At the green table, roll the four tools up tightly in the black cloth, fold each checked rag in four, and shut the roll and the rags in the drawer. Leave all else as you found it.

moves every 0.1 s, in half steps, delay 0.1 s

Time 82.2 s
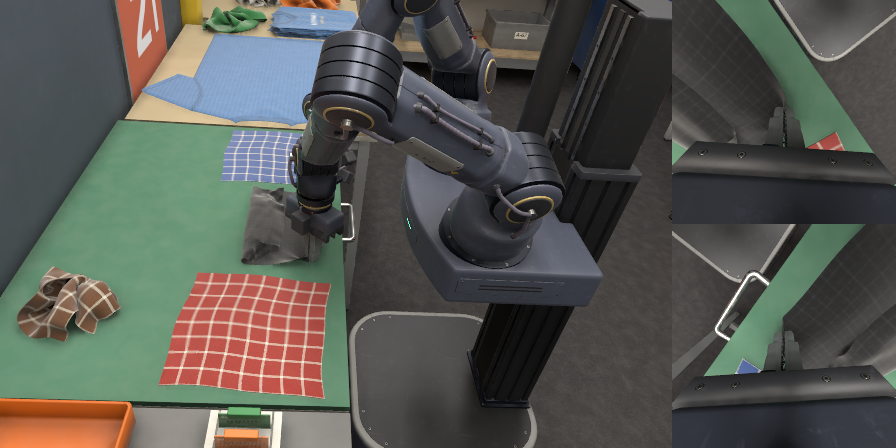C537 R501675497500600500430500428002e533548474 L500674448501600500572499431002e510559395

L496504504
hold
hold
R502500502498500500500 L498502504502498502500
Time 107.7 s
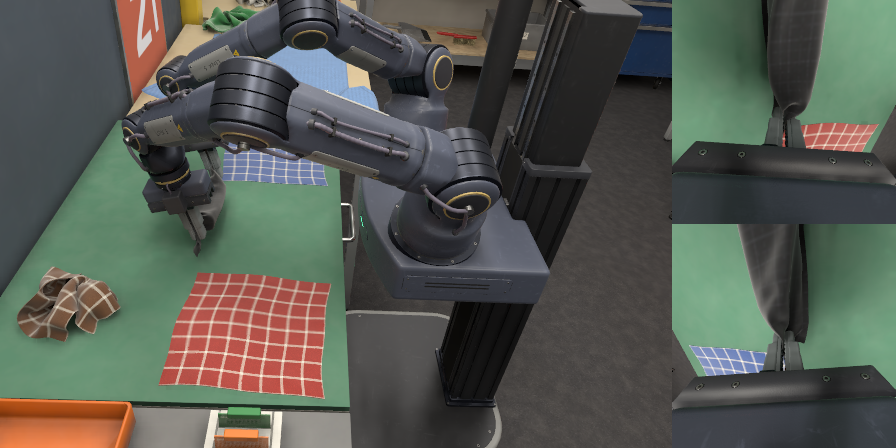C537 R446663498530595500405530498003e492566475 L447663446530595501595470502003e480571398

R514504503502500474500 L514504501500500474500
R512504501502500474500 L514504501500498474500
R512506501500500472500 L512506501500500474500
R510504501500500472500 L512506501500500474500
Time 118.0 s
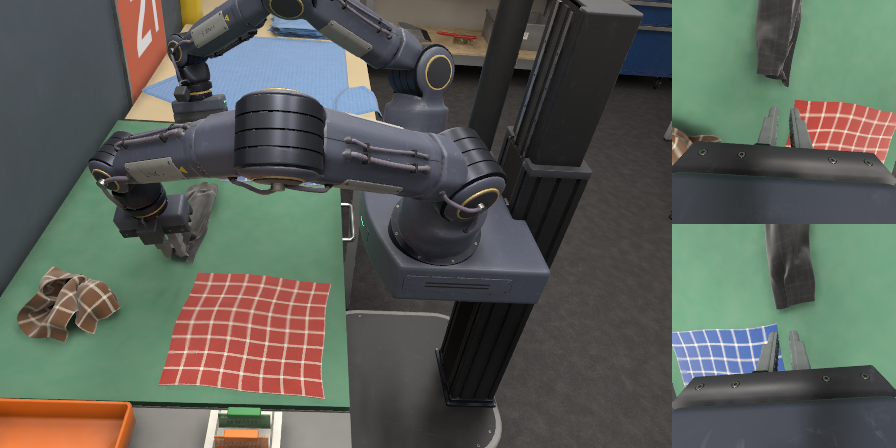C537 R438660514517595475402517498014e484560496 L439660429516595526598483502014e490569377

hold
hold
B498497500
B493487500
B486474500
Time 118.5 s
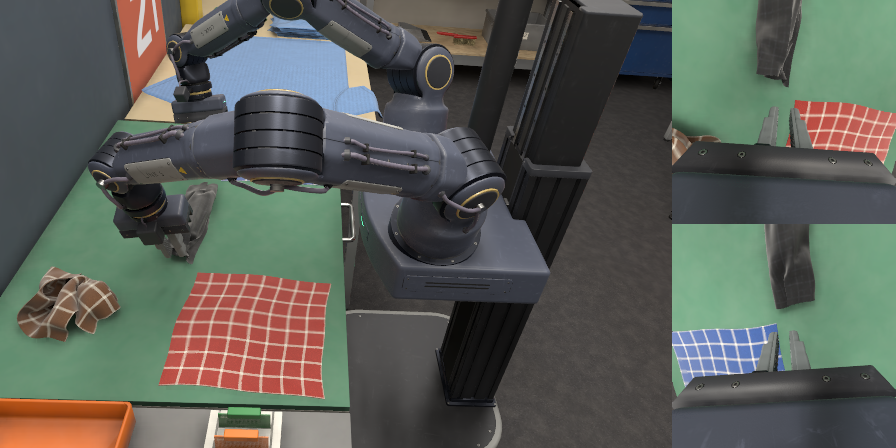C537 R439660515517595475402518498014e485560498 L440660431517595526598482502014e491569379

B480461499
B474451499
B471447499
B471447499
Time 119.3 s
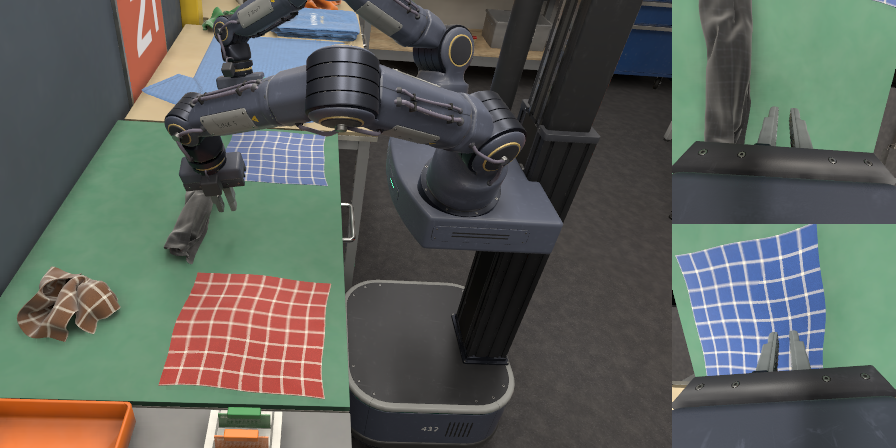C537 R457660552517595474402517498014e503560534 L458660468517595526598482502014e508569415

hold
hold
hold
hold
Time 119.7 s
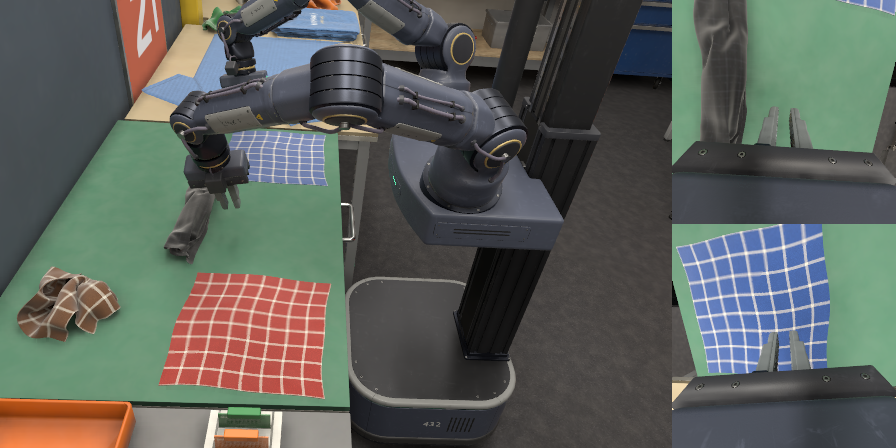C537 R457660553517595475402518499014e503560535 L458660468517595526598482502014e509569416

L504496502
hold
hold
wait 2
R498498496498502502500
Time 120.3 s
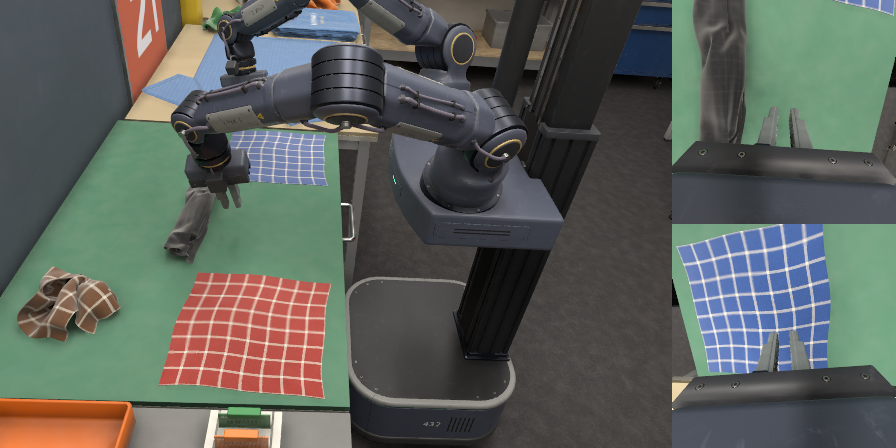C537 R457660553517595475402517499014e503560535 L459660468517595526598482502014e509569416

R489500489495504508500
R480500478489508515500
R471496468486514521500
R459492461482520528500
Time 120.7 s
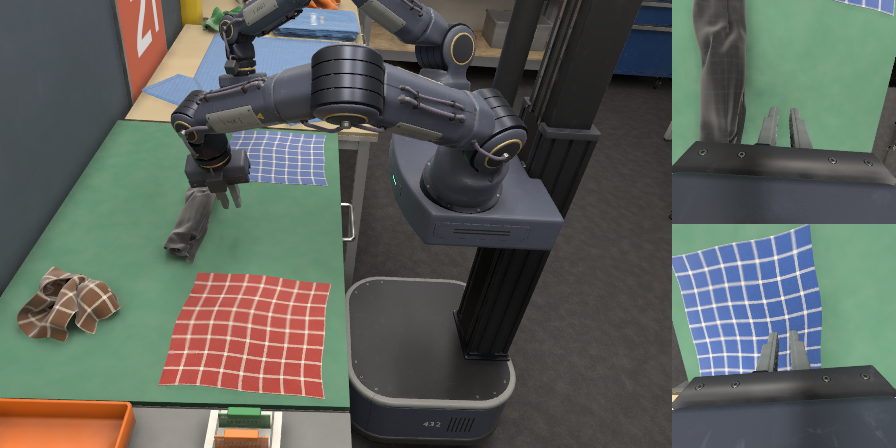C537 R453660549507594468400508504014e504558536 L459660468517595526598482502014e509569416

R450488460481524532500
R445480462479530536500
R443474469481538538500
R444468479483546536500
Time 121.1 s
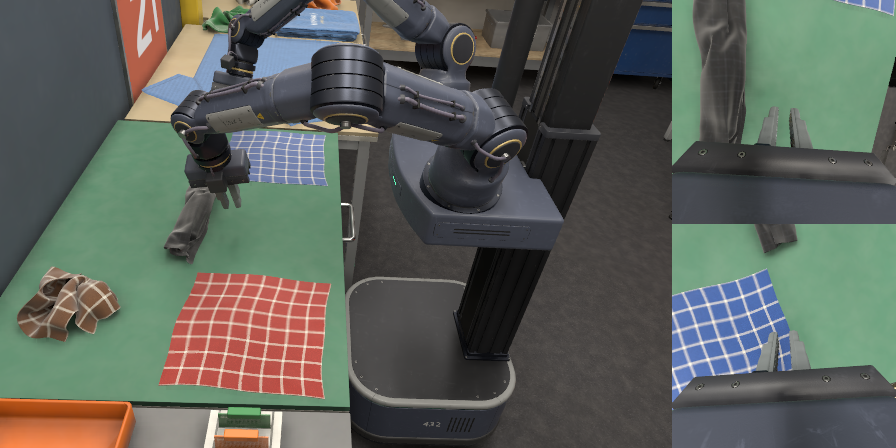C537 R442657541476587457404486525014e507552540 L459660468517595526598482502014e509569416

R451466490485552531500
R464468507486558525500e524466524
R484476521489562517500e527464530
R505484536493566507500e529464532
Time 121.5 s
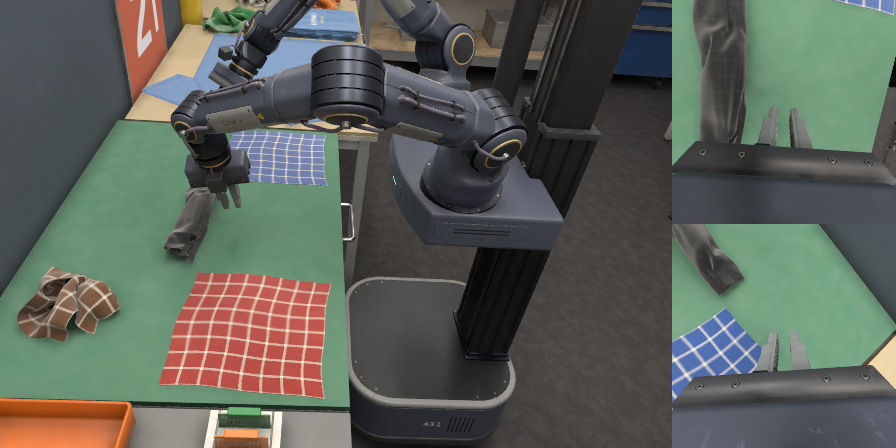C537 R434651541445576466425474561014e512545544 L459660468517595526598482502014e509569416

R530496542496566496500e530464528
R557508539497564486500e530468528
R585520535498562476500e530468528
R607526527497554468500e530472528
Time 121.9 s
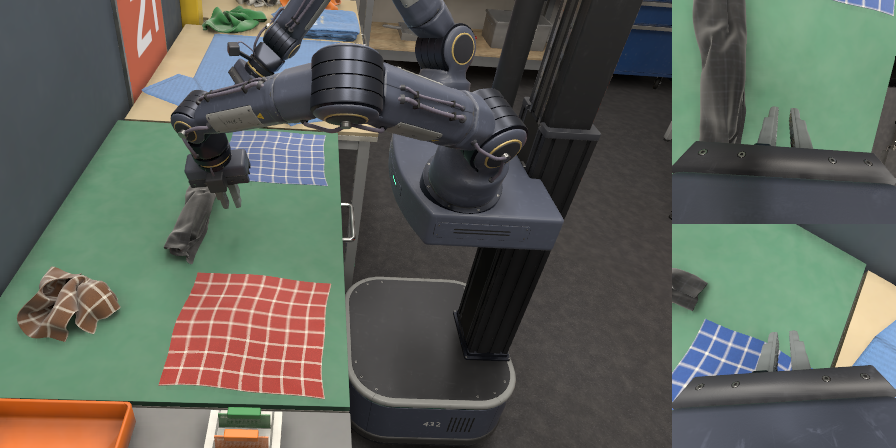C537 R444652549442581490459481589014e519538550 L459660468517595526598482502014e509569416

R626528516497548460500e531474530
R637528505496542456500e529476532
R640524494494536454500e527480530
R634516489496528456500e524484526
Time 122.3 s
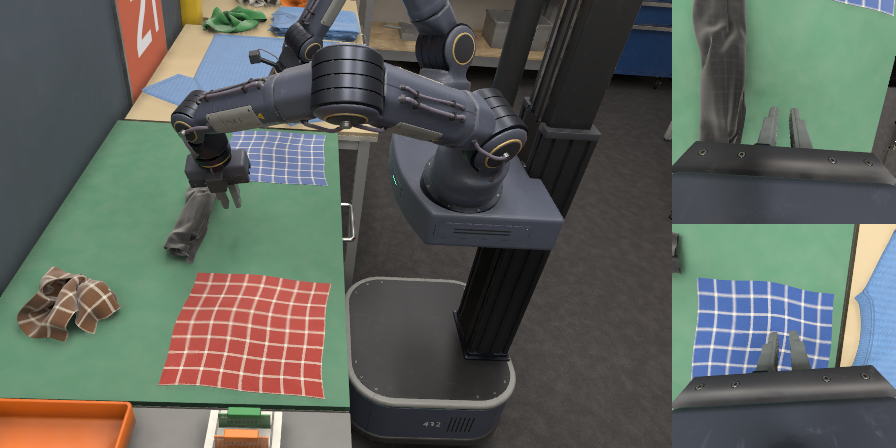C537 R471658551466594503484491598014e526532555 L459660468517595526598482502014e509569416

R629508481494522458500e522486526
R615502480493518462500e518488523
R593500482494512470500
R571498484496508476500
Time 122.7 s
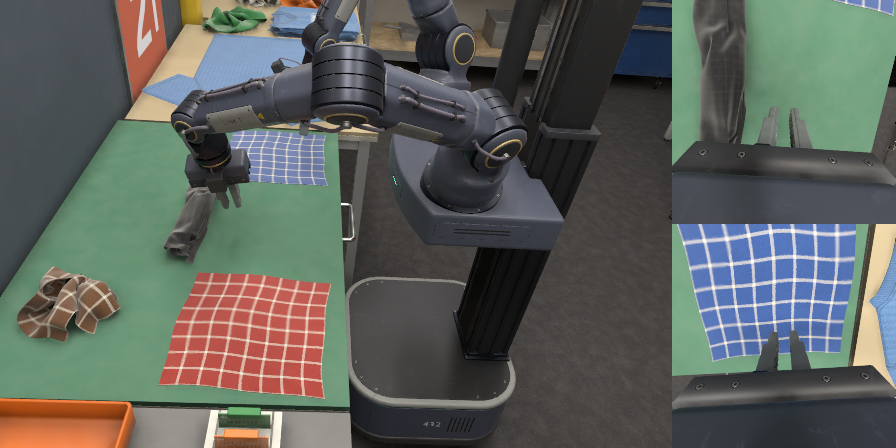C537 R494659547492600501496498600014e530529559 L459660468517595526598482502014e509569416

R549496490497506484500
R524496496497504492500
hold
R502500500500500498500
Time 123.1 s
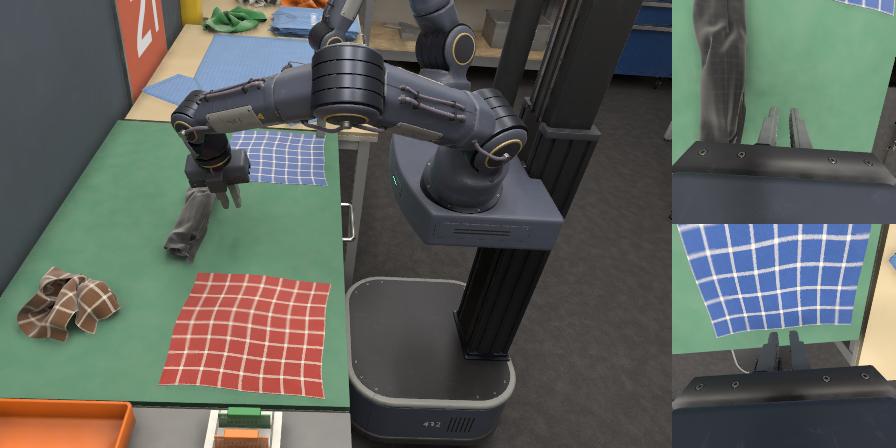C537 R501658545500600500498500600014e531529561 L459660468517595526598482502014e509569416

R500500500
hold
R500500502500500500531 L499498512498494500531
R502502502 L495496535494480501500
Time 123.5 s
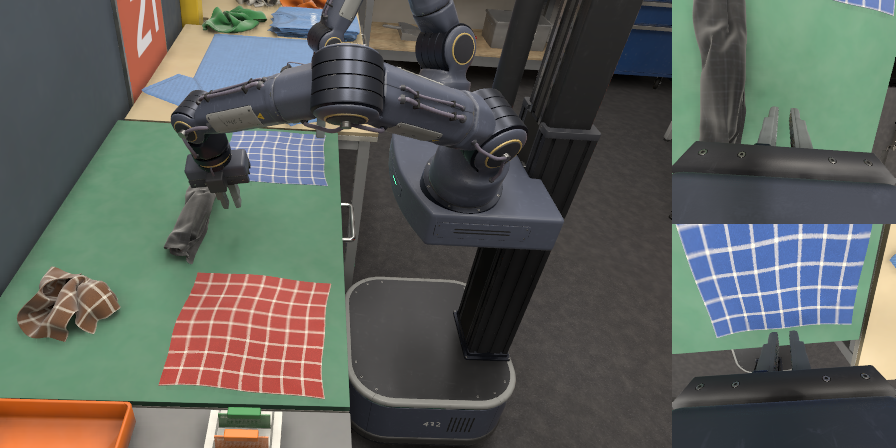C537 R501658545500600500498500600014e531529561 L458660469516595526598482503014e509569416

R502506502 L493494555490470499500
R502506500 L491492561488466499500
R500506500 L491494561488464499500
R500504500 L491494561488464499500
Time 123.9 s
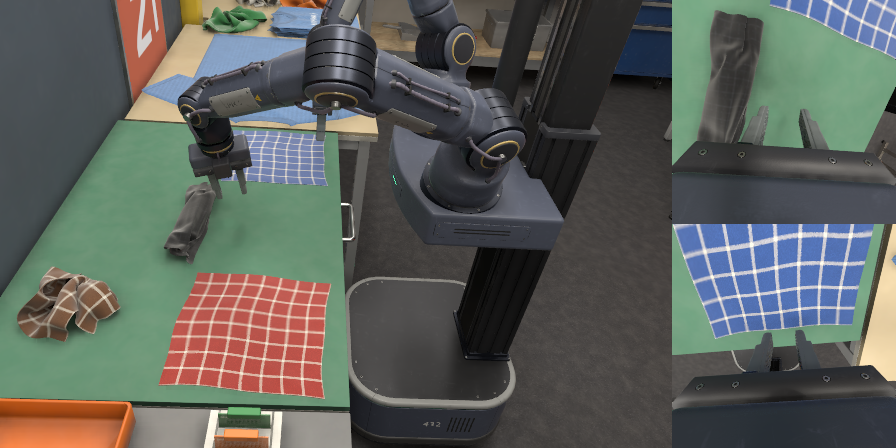C537 R501660545501600500498500600044e530530560 L456659480511597522595483527045e505565426

R502506500 L491494561488466499500
R502506500 L491494561488466499500
R502506502 L491494561488464499500
R500506502500500502500 L491494561488464499500
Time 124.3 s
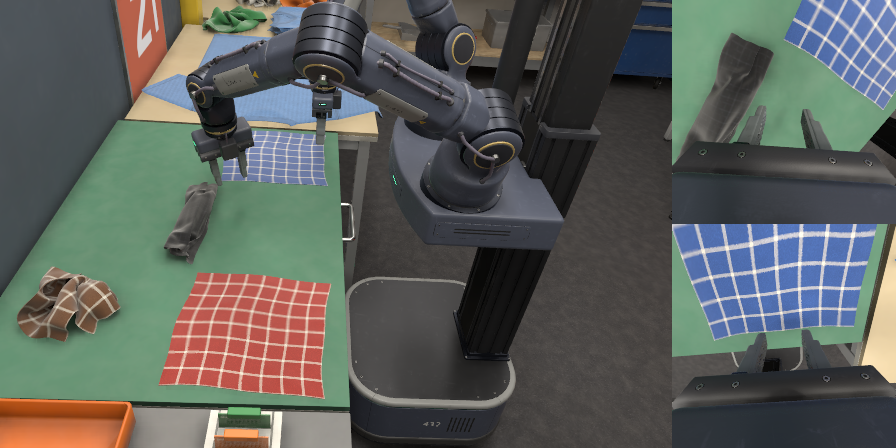C537 R501661545500600500498500600045e528530559 L454658493508598515585485551045e502563439

R502506500 L491494561488466501500
R502504500 L493496559488466501500
R502504500 L491498559490464501500
R502506500 L491502561492464501500
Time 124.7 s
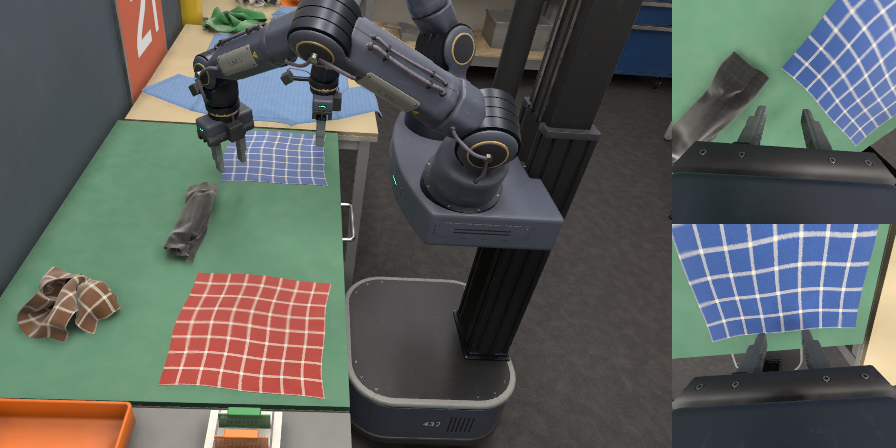C537 R501662546500600500498500600045e527531558 L452658505505599509569490572045e500562453

R502506500 L491504561496464500500
R502506500 L491504563496464500500e489520557
R500506500 L491506563496464500500
R500506500 L491508563496464500500
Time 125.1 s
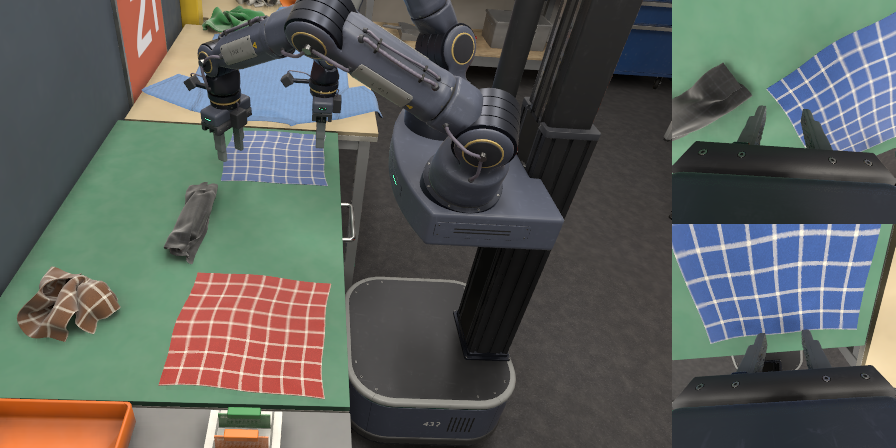C537 R501664546500600500498500600045e526532558 L450659518503600506548493587045e498565465

R502504500 L491506561496464502500
R502504500 L491506563494464502500
R502506500 L493506563494464501500
R502506500 L491508561496464500500
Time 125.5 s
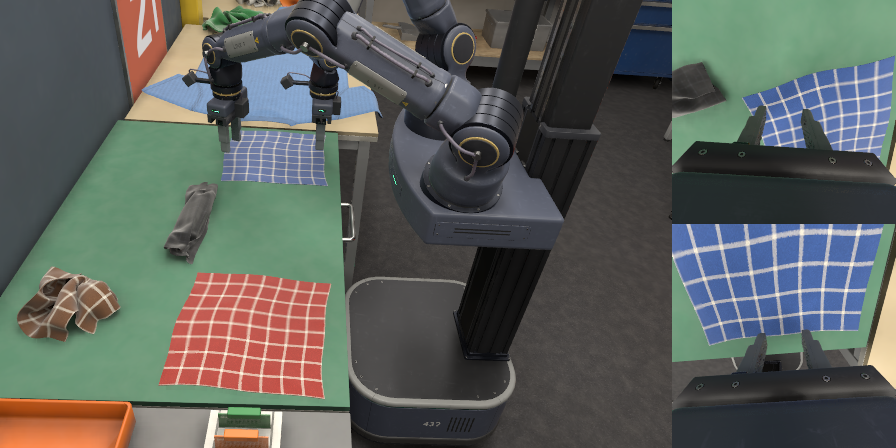C537 R501665546500600500498500600045e525533557 L448660531502600503524497597045e498570479

R502506500 L491510557496464502500
R502506498 L494512551496464502500
R500506498 L495518541496472502500
R500504498 L496528528498484500500
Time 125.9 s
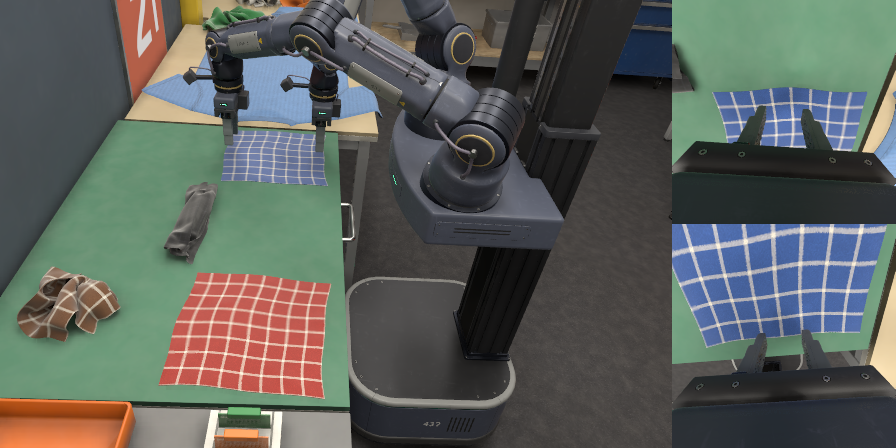C537 R501667546500600500498500600045e523534556 L446663542500600500500500600045e499578491

R502504500 L499528514500496500500
L500516504
hold
hold
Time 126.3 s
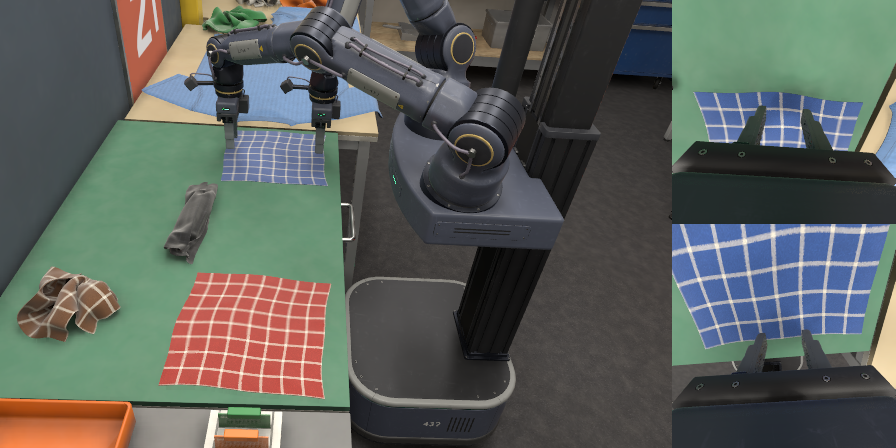C537 R501667546500600500498500600045e523534556 L446667544500600500498500600045e499582493

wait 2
R500498498
L502496498
hold
R502498498 L502498498
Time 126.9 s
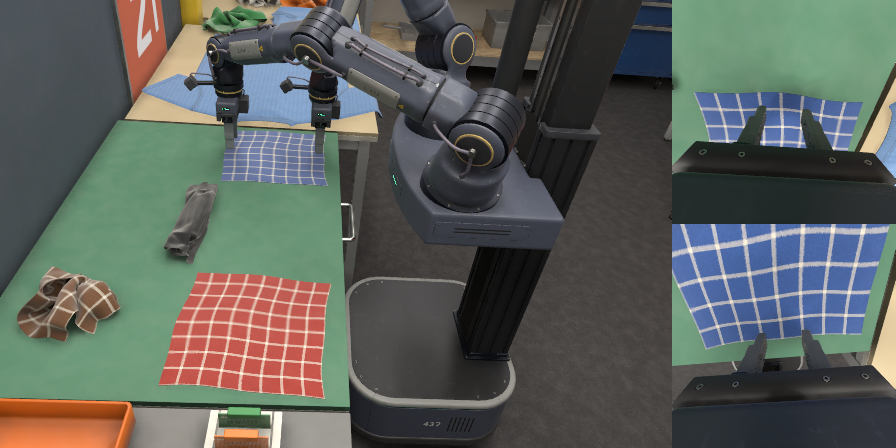C537 R500667546500600500498500600045e523534556 L446667544500600500498500600045e499581493

hold
hold
R504508498 L502508498
R506516498 L502516498
R506520498 L500522498
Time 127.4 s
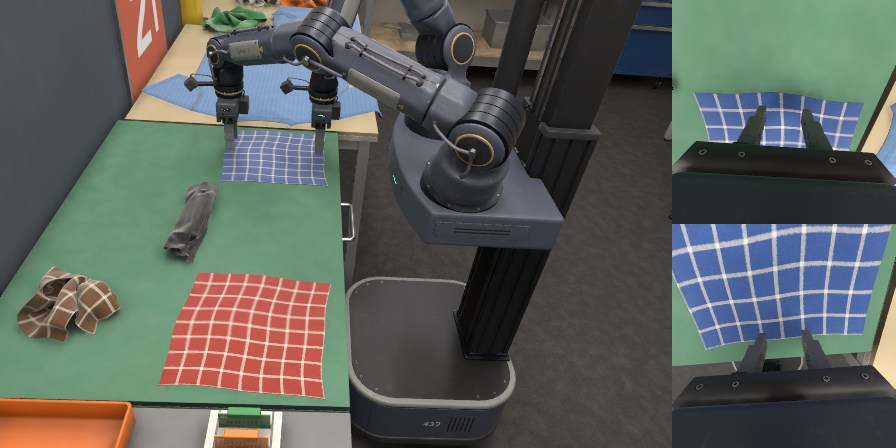C537 R501669545500600500498500600045e521535555 L446669544501600500498500600045e499582493

R506520498 L500520498
R508522497 L500522498
R508520497 L502518498500500502500
L502512498
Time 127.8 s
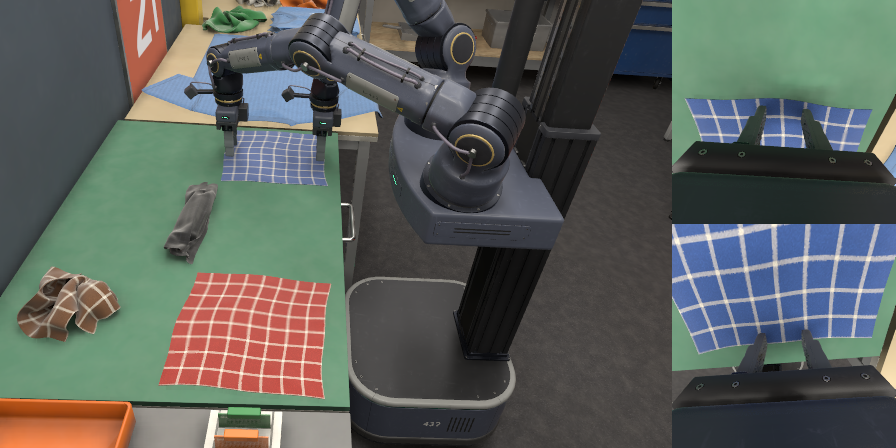C537 R502674545500600500498500600045e518538552 L445674543500600500498500600045e498585494

hold
hold
R502500498
hold
hold
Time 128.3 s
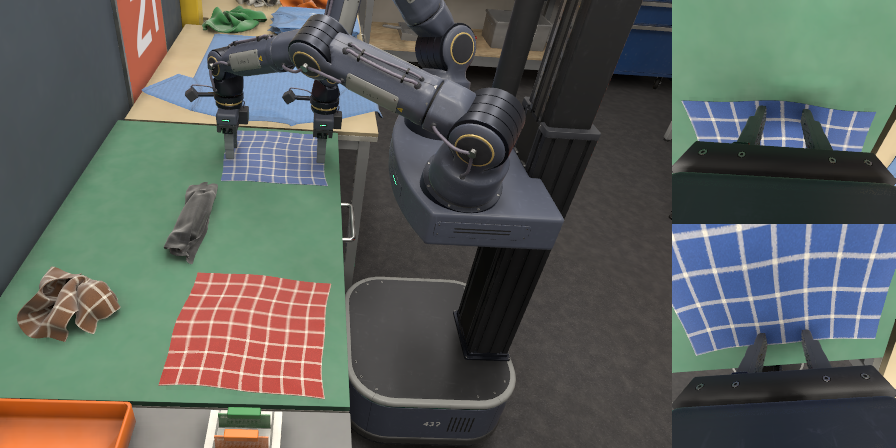C537 R502674545500600500498500600045e517539552 L445674543500600500498500600045e498585494

R502500500 L502500500
R502502500 L502502500
hold
R502504500 L502502500
L502504500
hold
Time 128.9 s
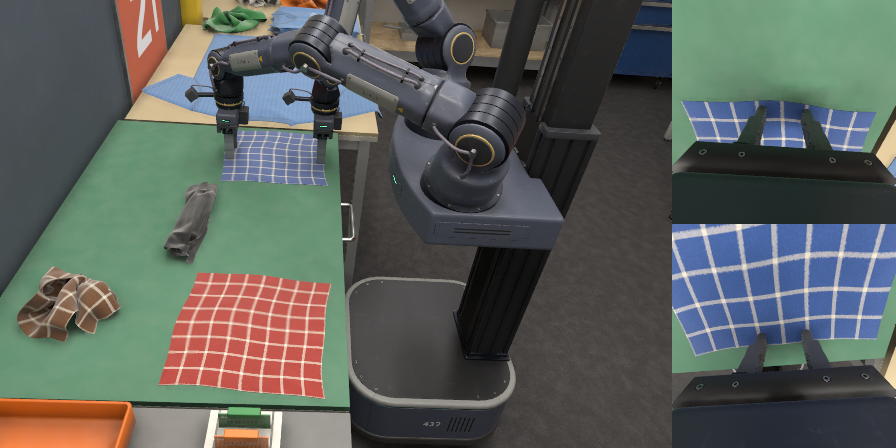C537 R502674545500600500498500600045e517539552 L445674543500600500498500600045e498585494

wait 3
R502502500500500500490 L502504500500500500490
R502502500500500500490 L502504500500500500490
R502504500500500500490 L502504500500500500490
L502502498500500500490
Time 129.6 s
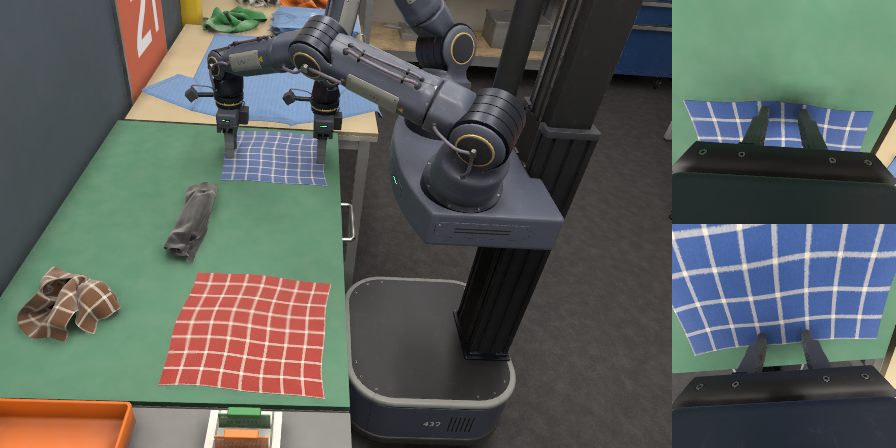C537 R502674545500600500498500600039e517539552 L445674543500600500498500600036e498586494

R502502500500500500490 L502504498500500500490
R502502498500500498490 L502504498500500500490
R502502498500500498490 L502504498500500500490
R502504498500500500490 L502504498500500500491
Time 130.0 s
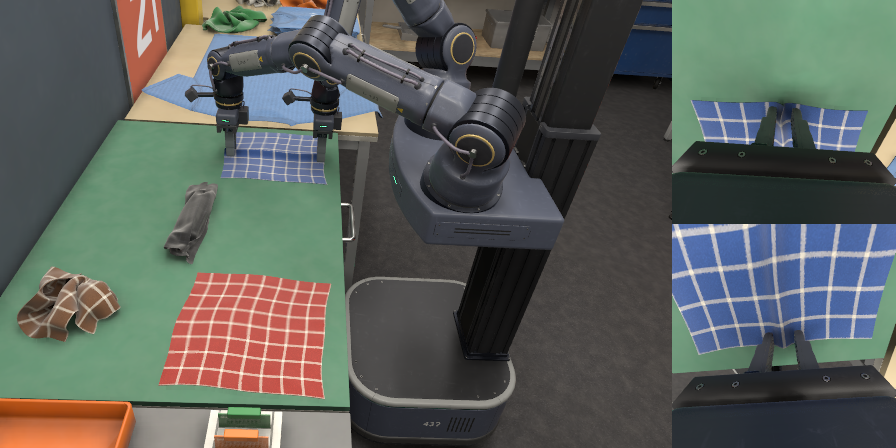C537 R502674545500600500498500600020e517539552 L445674543500600500498500600017e498586494

R502504500500500500490 L502504498500500500492
R502502500500498500491 L504504498500500500495
R502502500500500500495
hold
